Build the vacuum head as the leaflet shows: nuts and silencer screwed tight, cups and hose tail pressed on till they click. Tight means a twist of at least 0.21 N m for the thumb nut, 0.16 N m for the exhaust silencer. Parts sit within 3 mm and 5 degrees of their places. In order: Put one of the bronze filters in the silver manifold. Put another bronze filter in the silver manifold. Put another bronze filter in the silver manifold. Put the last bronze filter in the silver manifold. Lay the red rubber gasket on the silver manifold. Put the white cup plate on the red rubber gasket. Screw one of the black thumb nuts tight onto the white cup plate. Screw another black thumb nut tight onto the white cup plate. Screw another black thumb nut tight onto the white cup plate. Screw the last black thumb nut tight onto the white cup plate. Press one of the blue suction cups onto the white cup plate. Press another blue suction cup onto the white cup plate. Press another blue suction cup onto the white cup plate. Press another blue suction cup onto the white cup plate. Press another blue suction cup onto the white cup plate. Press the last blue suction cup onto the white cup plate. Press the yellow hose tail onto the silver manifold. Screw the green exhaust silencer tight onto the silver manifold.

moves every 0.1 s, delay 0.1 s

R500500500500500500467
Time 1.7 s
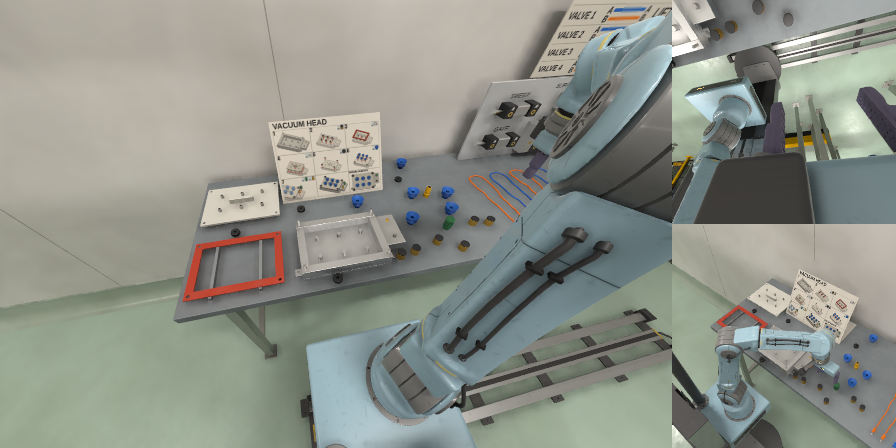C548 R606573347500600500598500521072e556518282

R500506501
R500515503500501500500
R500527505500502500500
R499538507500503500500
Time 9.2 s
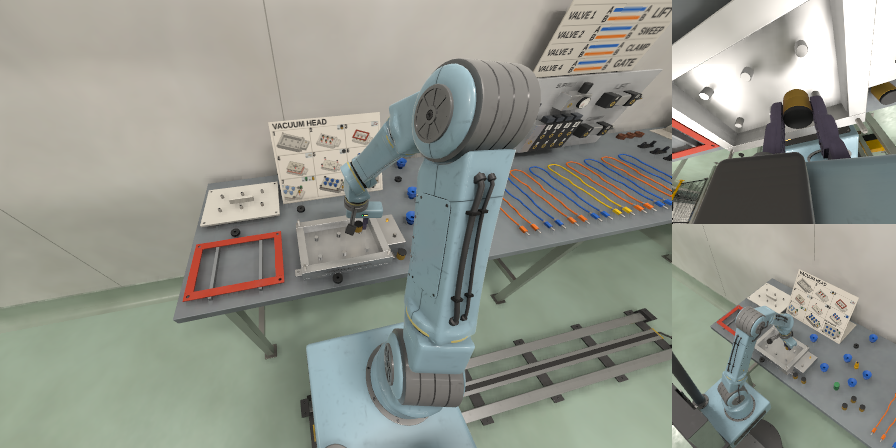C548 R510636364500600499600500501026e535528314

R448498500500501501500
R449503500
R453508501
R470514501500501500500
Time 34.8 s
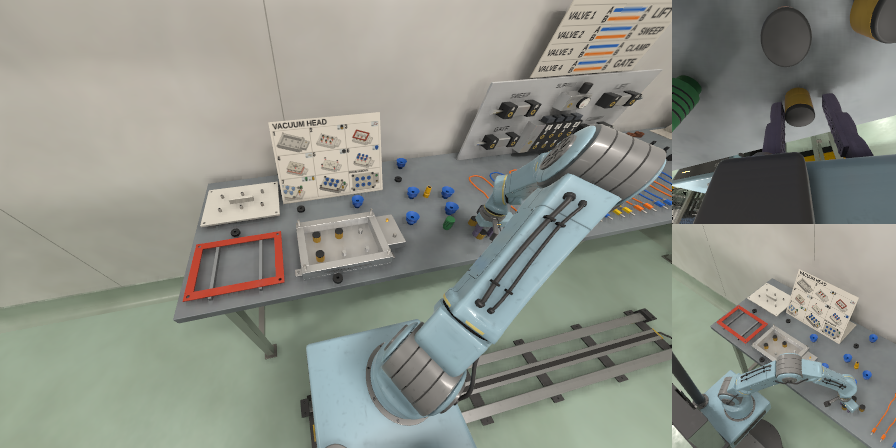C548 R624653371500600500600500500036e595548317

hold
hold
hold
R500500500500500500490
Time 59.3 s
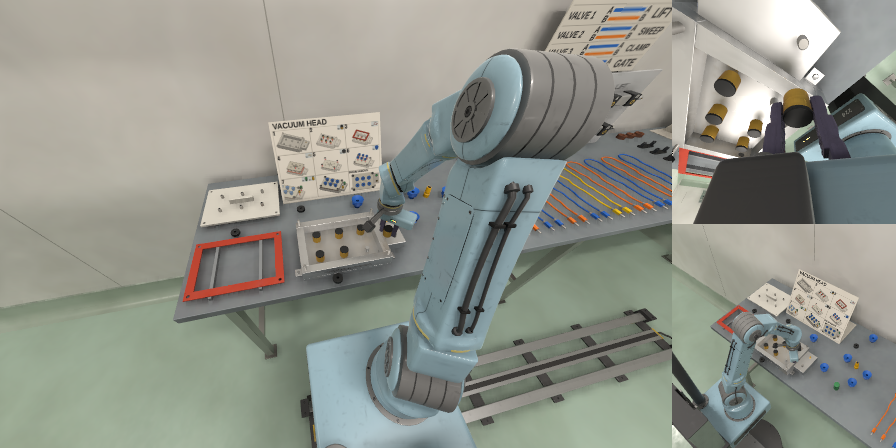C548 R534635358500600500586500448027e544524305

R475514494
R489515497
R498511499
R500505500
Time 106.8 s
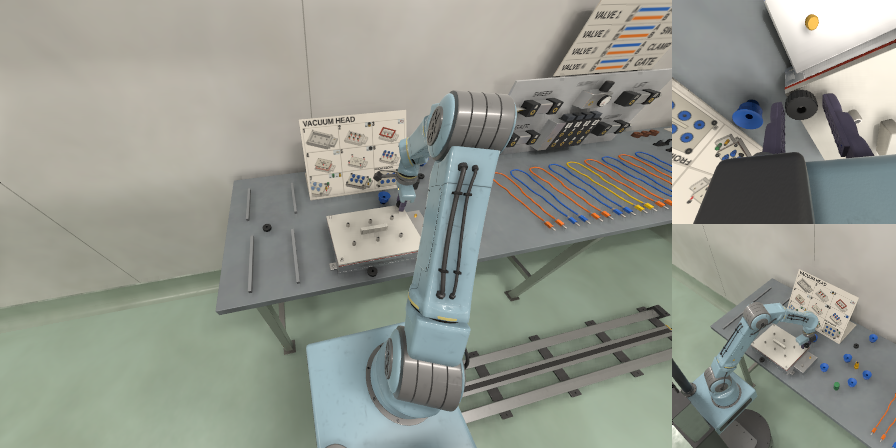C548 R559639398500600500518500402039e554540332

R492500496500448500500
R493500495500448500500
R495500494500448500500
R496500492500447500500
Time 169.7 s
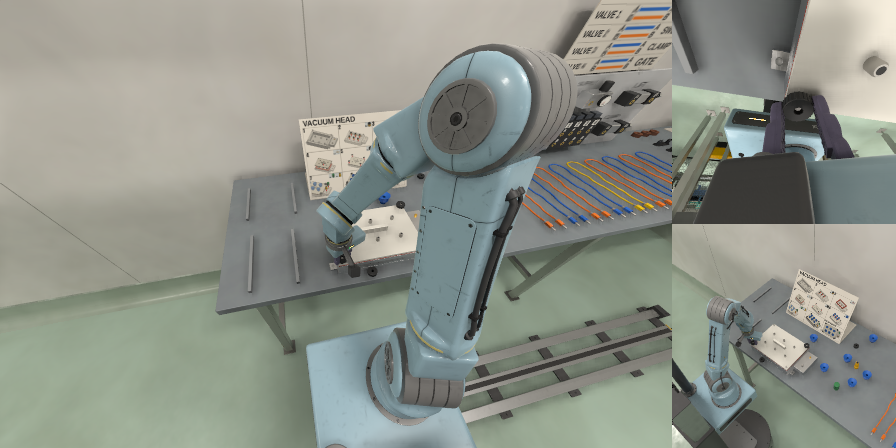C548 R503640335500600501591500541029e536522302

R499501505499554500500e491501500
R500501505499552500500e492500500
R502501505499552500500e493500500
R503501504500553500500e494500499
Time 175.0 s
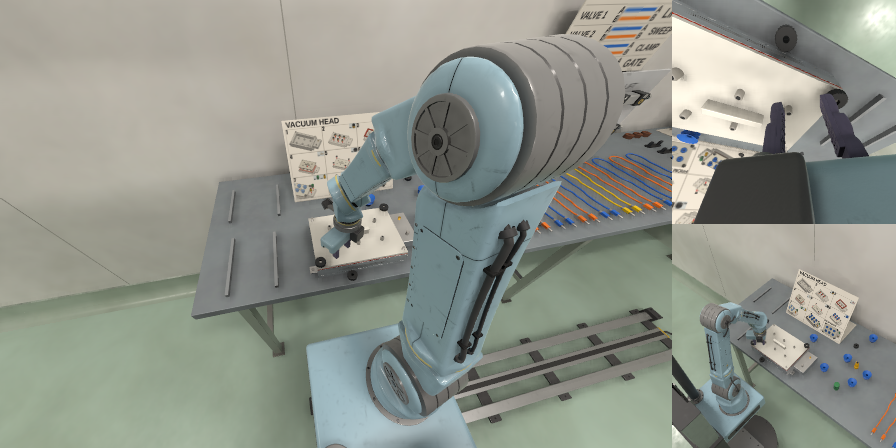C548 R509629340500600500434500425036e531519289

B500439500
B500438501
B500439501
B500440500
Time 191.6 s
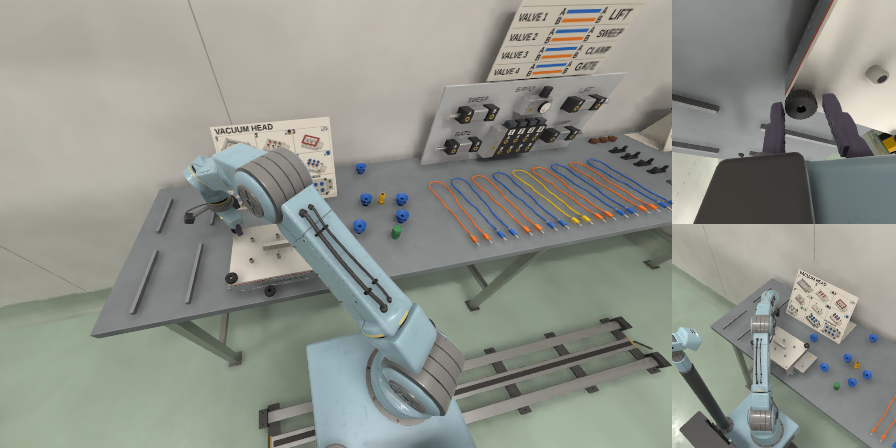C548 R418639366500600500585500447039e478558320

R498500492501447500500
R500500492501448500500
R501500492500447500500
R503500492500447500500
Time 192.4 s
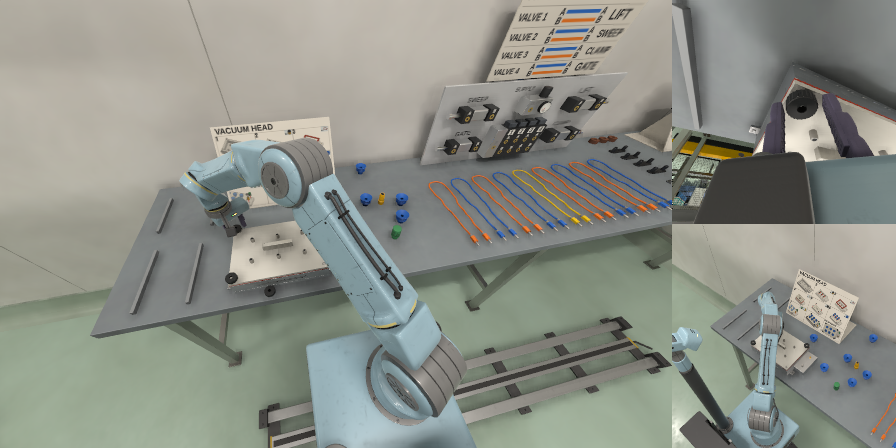C548 R420639360500600500549500587039e486555326

R508499498500448500500
R508500500500448501500e515501513
R509500502500447501500e516502514
R508500504500449500500e513503512
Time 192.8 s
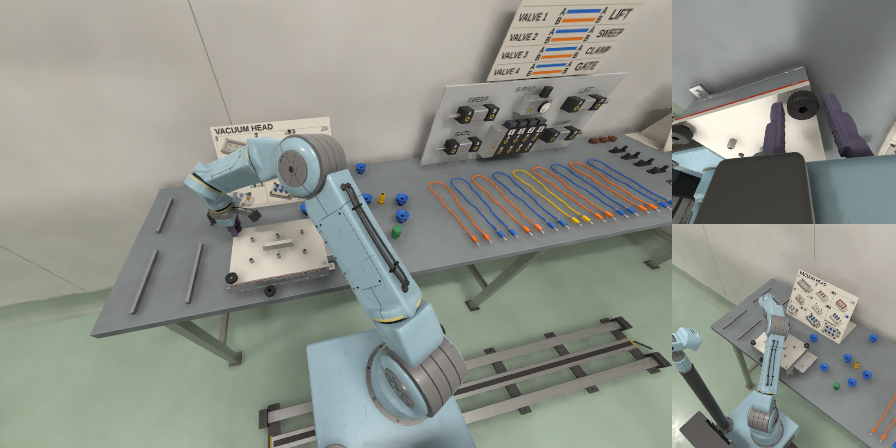C548 R424639360500600500471500596039e492555332

R507500504500449500500e511504512
R506501506500449500500
R505500507500450501500
R502500507500453501500
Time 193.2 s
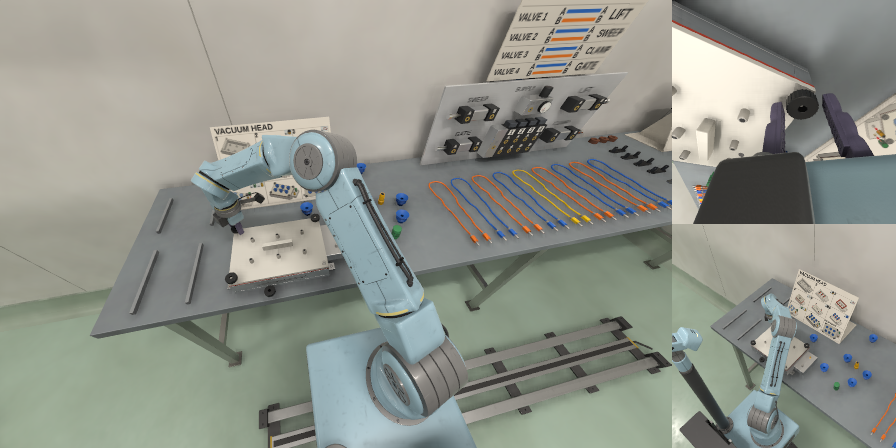C548 R426639363500600500412500548039e497557337

R501500506500460500500
R499500505500470500500
R498500503500482500500
R498500501500491500482
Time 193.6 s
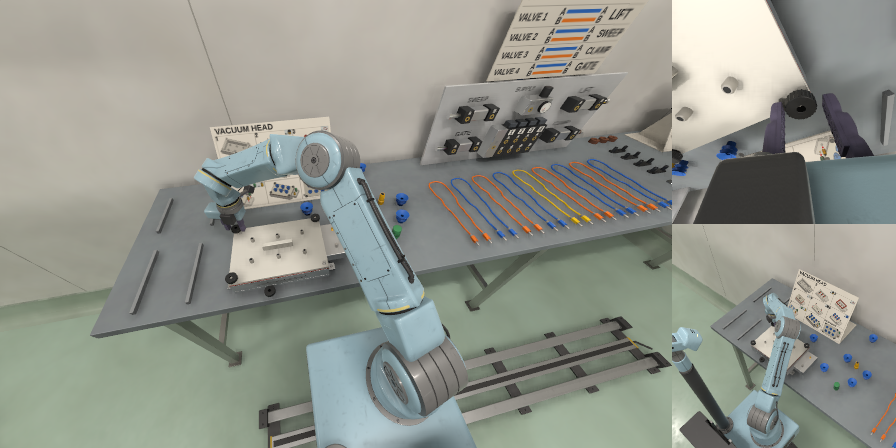C548 R426639365500600500400500504039e498560339

R499500500500496500500
hold
hold
hold
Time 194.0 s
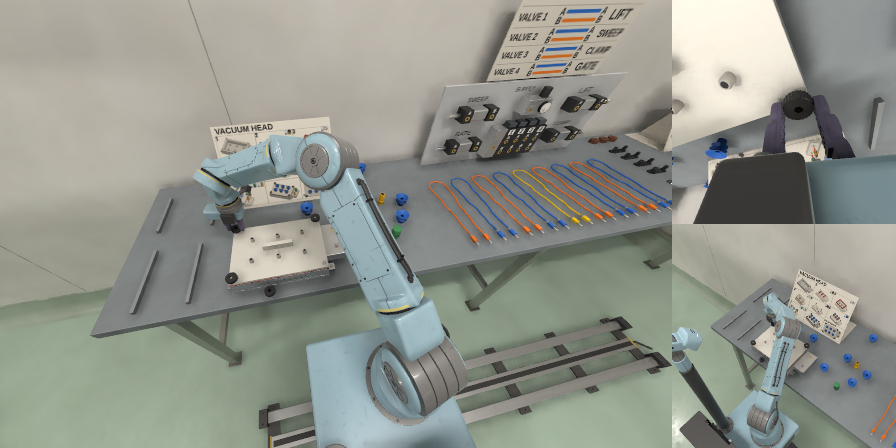C548 R426639365500600500400500500029e498560339

hold
R500501500500503500500
R500501499500513500500
R500501497500525500500
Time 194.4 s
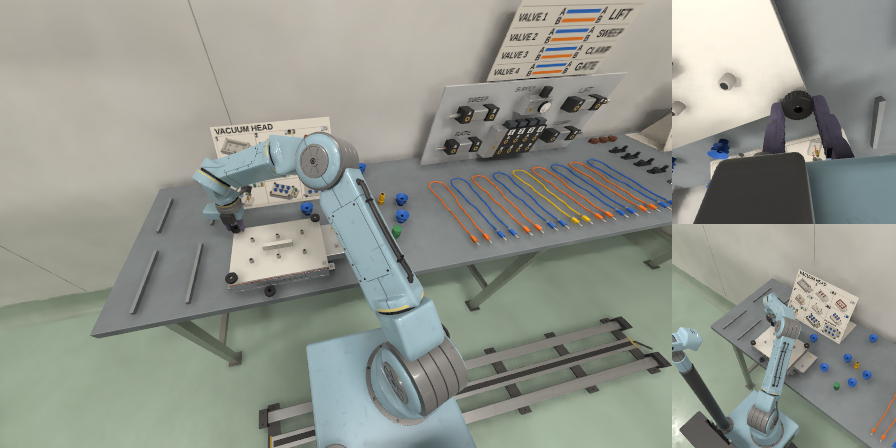C548 R425639365500600500400500504029e497560339

R499501496500537500500e492491487
R498501495500547500500
R497501495500551500500
R496501495500552500500
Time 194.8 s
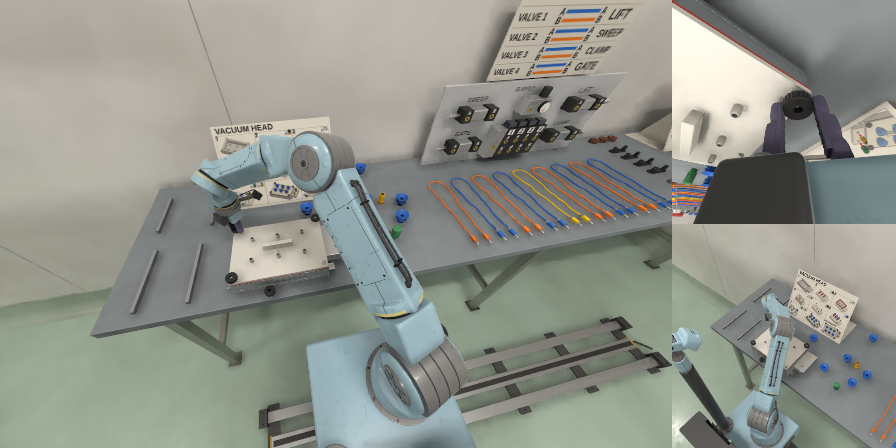C548 R425639362500600500427500568029e494556333

R495501496500552499500
R494501497499552499500
R494501498500553500500
R494501499500552500500
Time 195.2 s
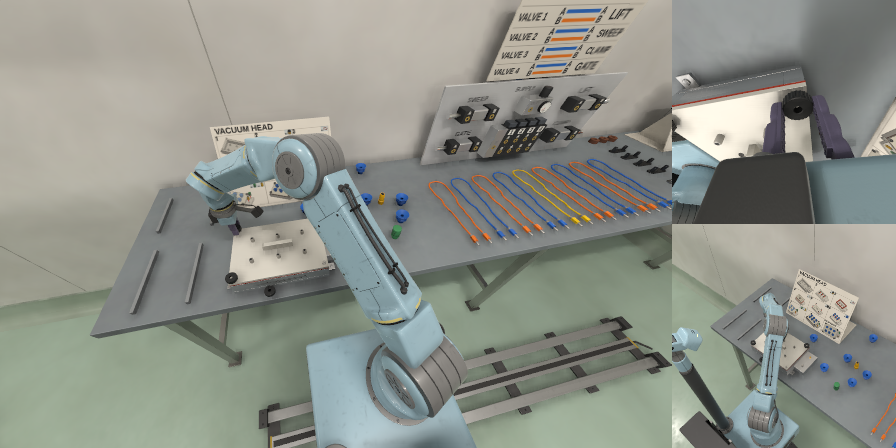C548 R422639361500600500498500600029e489554328

R494501501499552500500
R494501502499553500500
R495501503499553500500
R495501504499554500500
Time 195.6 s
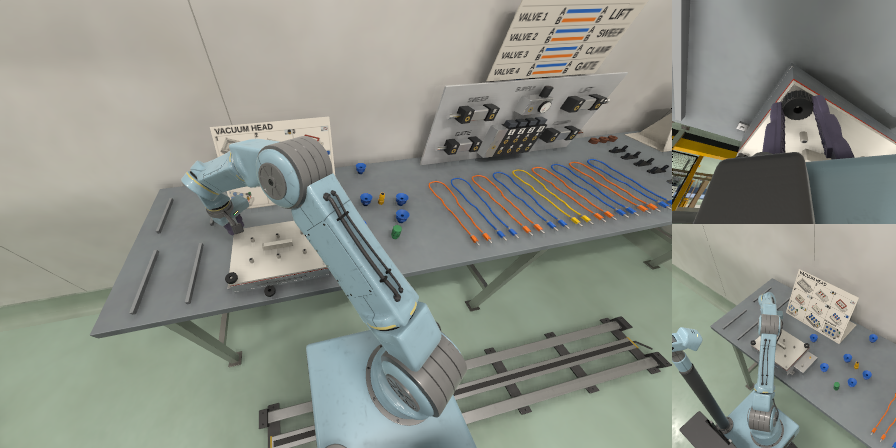C548 R420639362500600500563500578029e485554324

R496501504499553500500
R497501505499553500500
R499501505499553500500e492503496
R500501505499552500500
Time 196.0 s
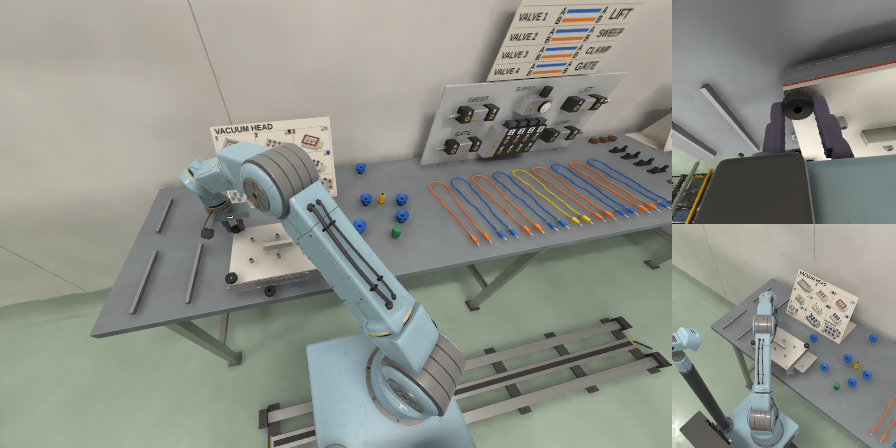C548 R418639364500600500600500508029e480556320

R501501505499552500500
R502501505499553500500
R503501504499552500500
R504501503500552500500
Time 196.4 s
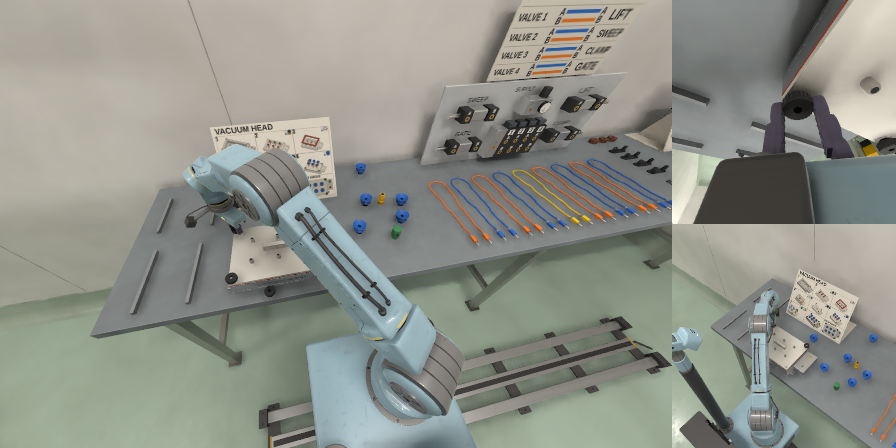C548 R419639367500600500568500427029e475557316

R505501502500551500500
R505501501499552500500
R506501500499553500500
R505501499500550500500
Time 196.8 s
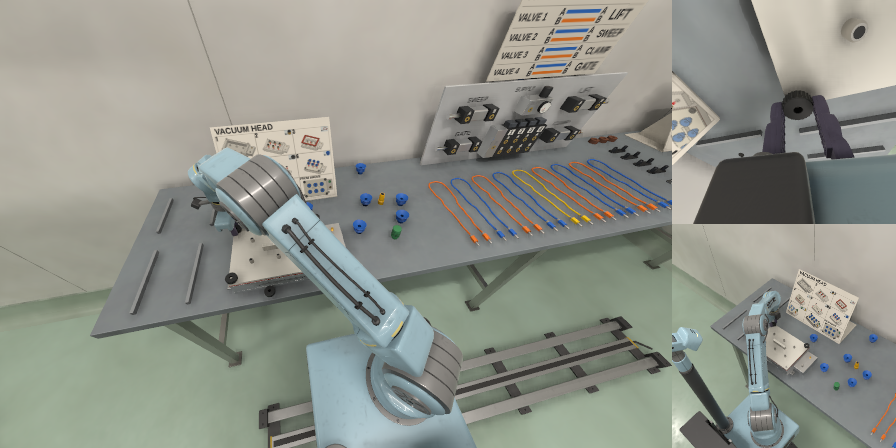C548 R422639368500600500496500400029e472557311

R504501498500542500500
R503501498500530500500
R501501498500517500500
hold
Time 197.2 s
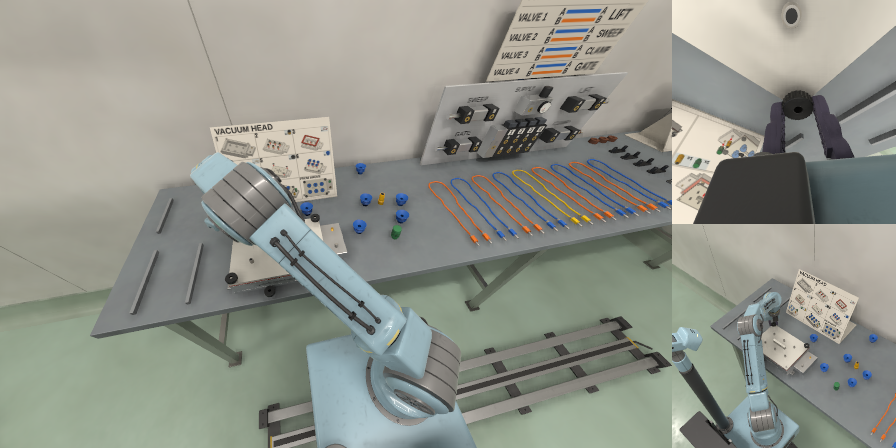C548 R424639368500600501450501413029e469557307

hold
R499501499499500500514
R499501499499500500510
R499501499500499500500
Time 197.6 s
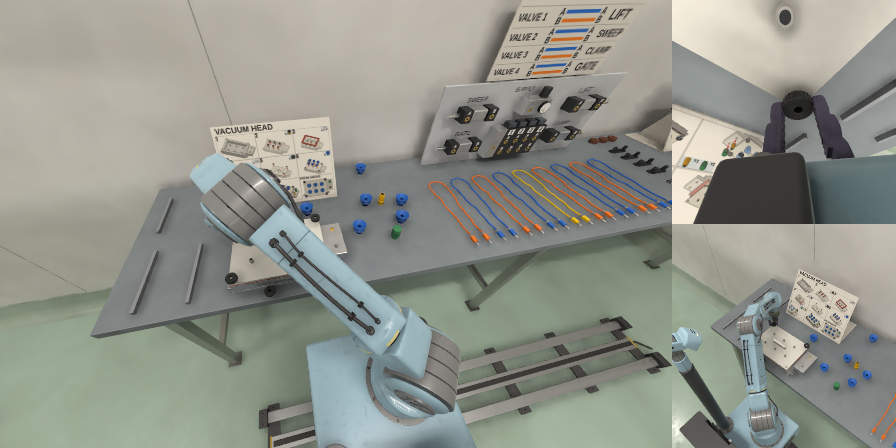C548 R424639368500600500449500414036e469557308

hold
R499501499500498500500
R499501501500491501500
R498501503500482501500
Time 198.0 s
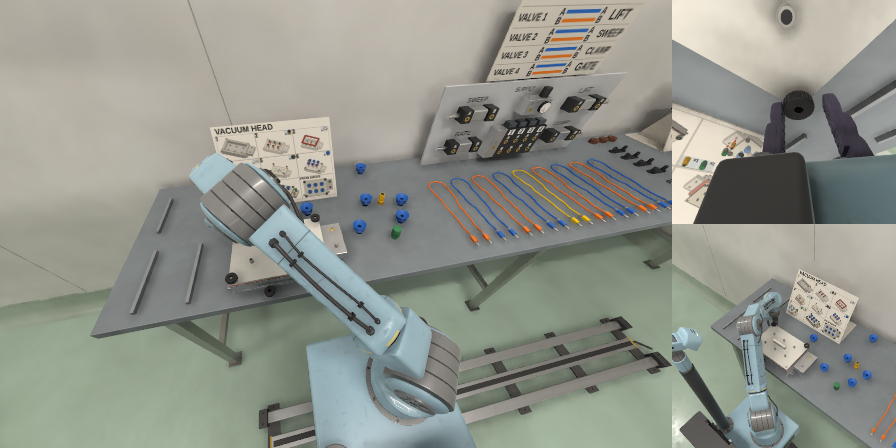C548 R424639368500600501453500411039e470557308

R496501503500467500500
R493500502500454500500
R492499500500448500500
R492499499500447500500
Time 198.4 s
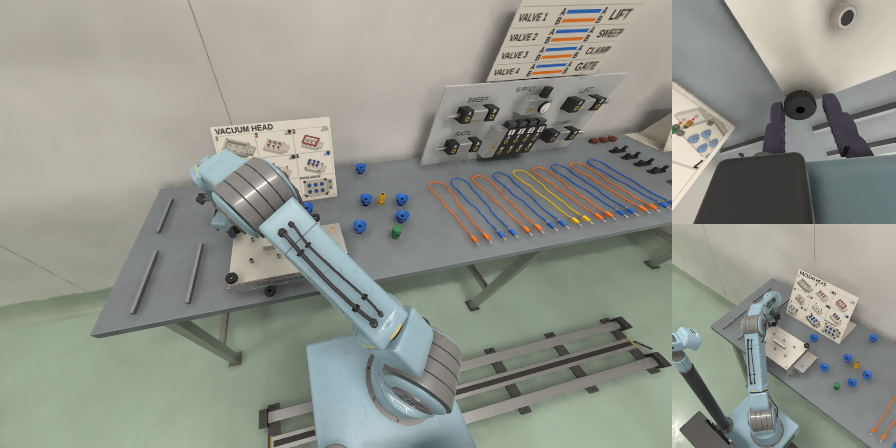C548 R421639369500600500514500401039e472558313

R493500497500447500500
R494500495500448500500
R494500493500447500500
R496500493500448500500
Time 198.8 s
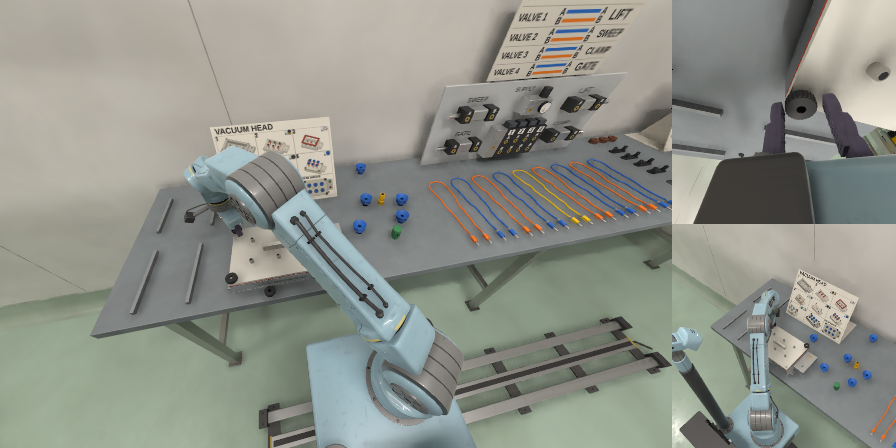C548 R418639367500600500582500443039e475558317

R498500493500448500500
R499500492500448500500
R500500491500447500500
R502500492500449500500
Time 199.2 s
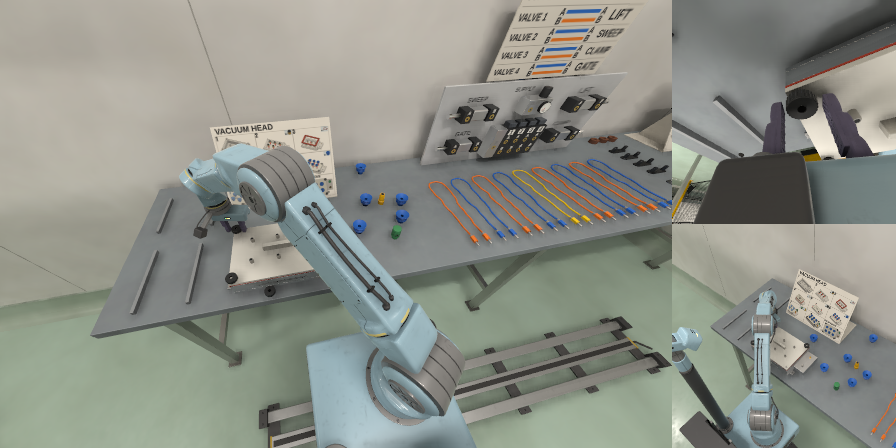C548 R417639363500600500598500518039e479557320

R505500493500447500500e514496511
R506500494500447501500
R506500495500448501500
R507500496501447500500
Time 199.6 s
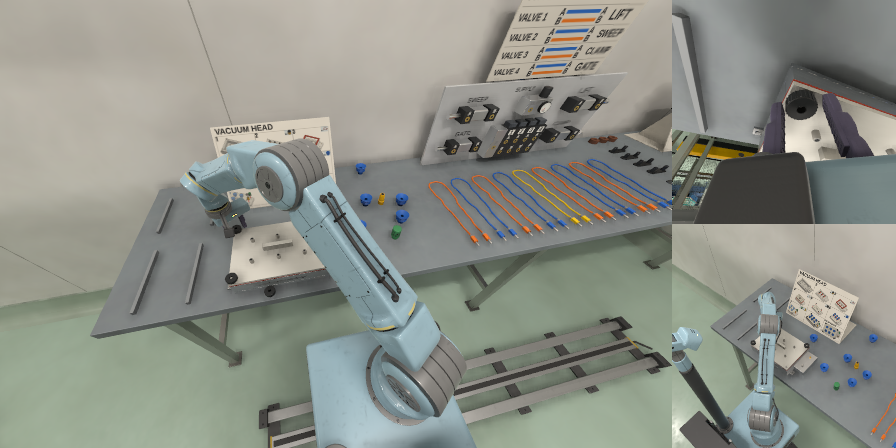C548 R420639360500600500554500584039e485555325

R508500498501448500500
R509499499500448500500
R508500501500448500500
R508500503500447500500
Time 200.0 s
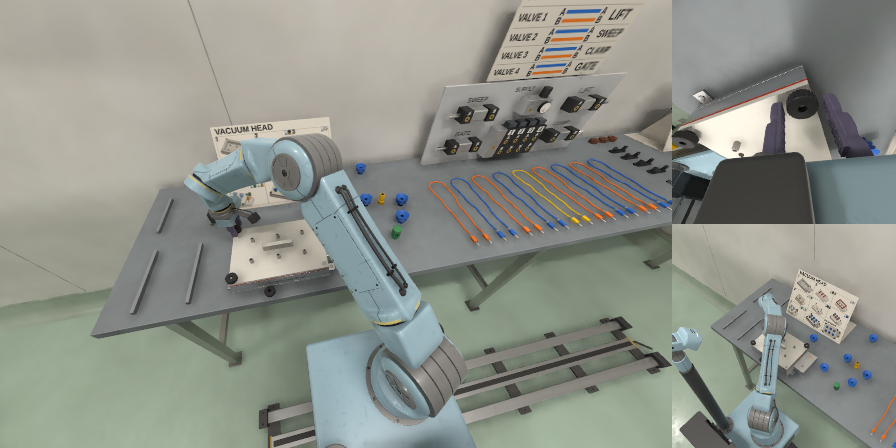C548 R423639360500600500487500599039e489554328

R507500505500449500500
R506500505500449500500
R505501506500450500500
R504500507500451500500
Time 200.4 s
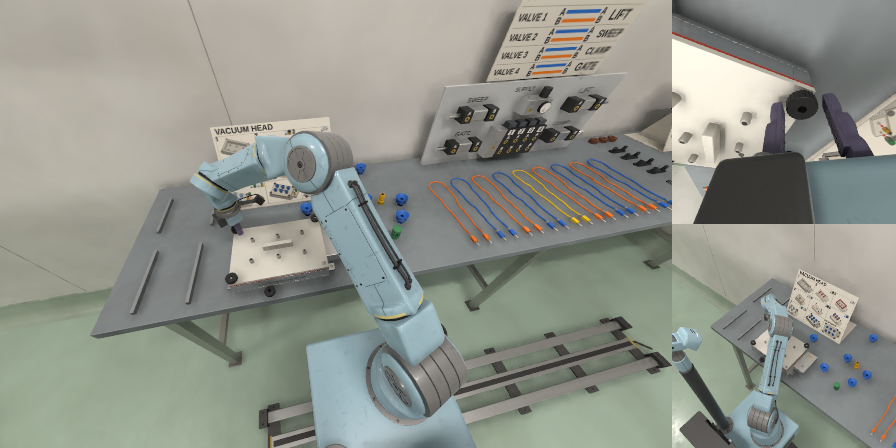C548 R426639362500600500415500552039e495556334

R502500507500459500500
R500500506500467501500
R498500504500479500500
R498500502500488500482
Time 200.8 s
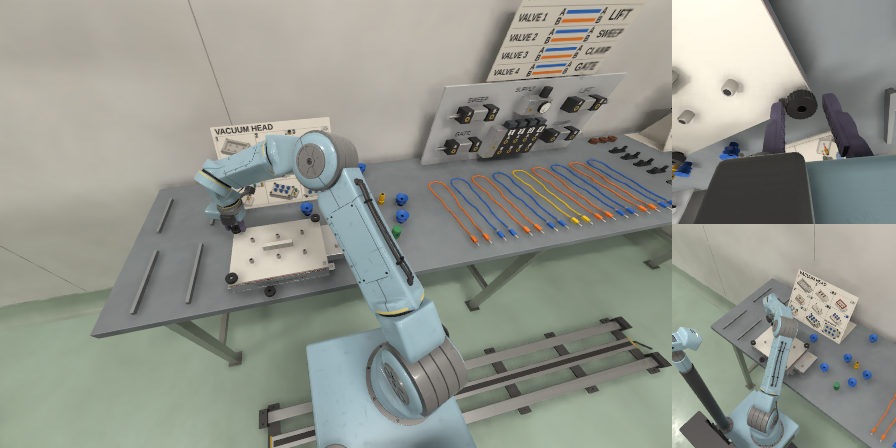C548 R426639365500600500400500505039e496558337

R498500500500495500500
hold
hold
hold
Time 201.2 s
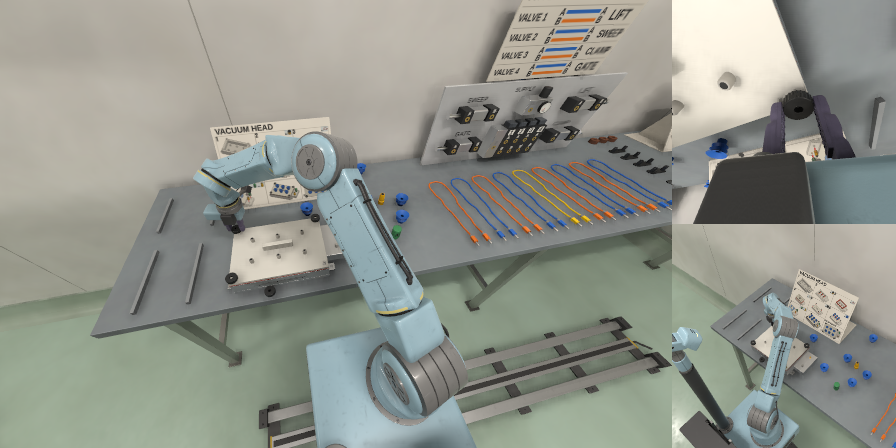C548 R426639365500600500400500500029e496559337

hold
hold
R500500499500509500500
R500500497500521500500
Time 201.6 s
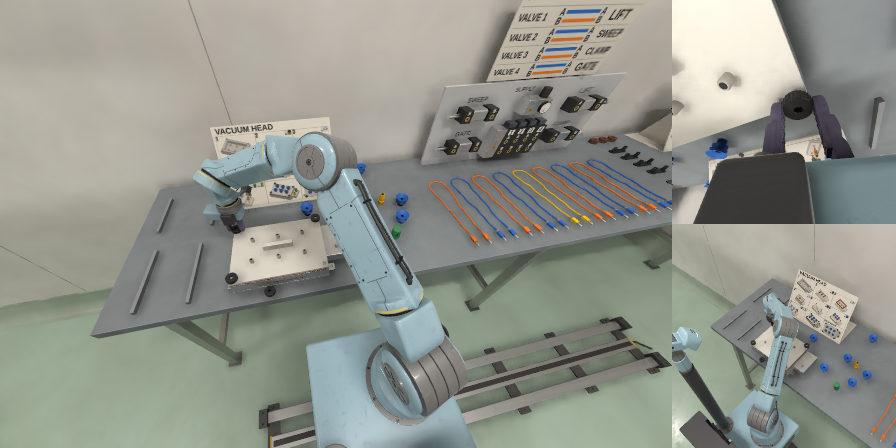C548 R426639365500600500400500502029e496559337

R499500496500535500500e498497496
R498500494499545500500e496496493
R497501495500549500500e493495490
R496501495500550500500
